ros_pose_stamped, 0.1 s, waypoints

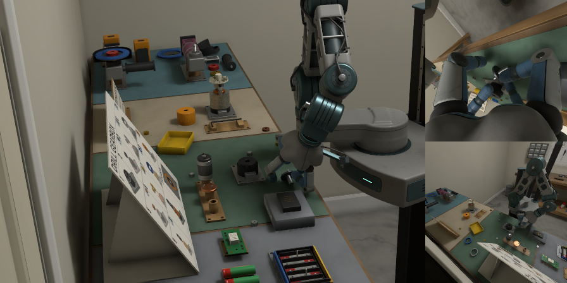R 343 -9 25, -1 -58 -81, 100 -2 0, 61, tips 0 -39 158, 21 0 125, 0 41 158, -21 0 124. Base. Camera 1201 1320 838, -40 -82 -41, -88 46 -6
pose: {position: {x: 0.3429, y: -0.0092, z: 0.0247}, orientation: {x: 0.679, y: 0.668, z: -0.217, w: 0.214}}
gripper: {position: 0.0607}
thumb: {thumb_x: 0.0000, thumb_y: -0.0389, thumb_z: 0.1575}
index: {index_x: 0.0208, index_y: 0.0000, index_z: 0.1245}
middle: {middle_x: 0.0000, middle_y: 0.0408, middle_z: 0.1576}
ring: {ring_x: -0.0206, ring_y: 0.0000, ring_z: 0.1244}
base: {forward: 0.0000, left: 0.0000, turn_left: 0.000}

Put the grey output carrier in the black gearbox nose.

pose: {position: {x: 0.3429, y: -0.0092, z: 0.0247}, orientation: {x: 0.679, y: 0.669, z: -0.216, w: 0.211}}
gripper: {position: 0.0608}
thumb: {thumb_x: 0.0000, thumb_y: -0.0391, thumb_z: 0.1578}
index: {index_x: 0.0199, index_y: 0.0000, index_z: 0.1255}
middle: {middle_x: 0.0000, middle_y: 0.0410, middle_z: 0.1575}
ring: {ring_x: -0.0214, ring_y: 0.0000, ring_z: 0.1249}
